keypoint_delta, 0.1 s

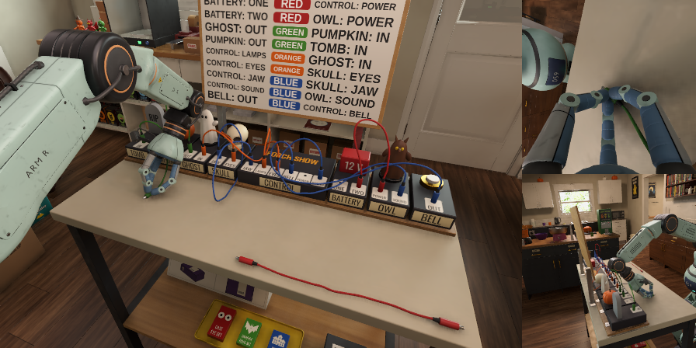R -289 473 624, -36 73 -58, 40 68 61, 3, tips 0 -8 144, 10 2 144, -10 3 144. Base. Camera 491, 0 56 83, 100 0 0

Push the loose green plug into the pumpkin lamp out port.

R500500500502503503498497497t500503498i491498495m509497495
